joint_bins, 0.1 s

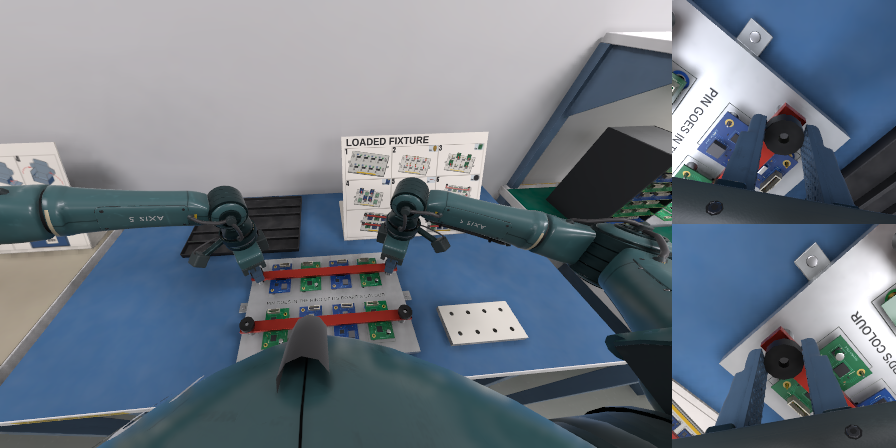R joints 61 44 -74 108 -111 92 0, 420 -180 62, 0 -1 -100, -87 50 0, 29. L joints 91 38 -112 105 -95 69 4, 428 156 62, -1 0 -100, 90 44 -1, 29. Torso joints 457. Base. Camera 109 -8 537, 70 -7 -72, -10 -99 0

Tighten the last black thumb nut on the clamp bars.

124 127 133 128 126 131 170 0 128 127 128 128 127 129 88 0 128 128 128 128
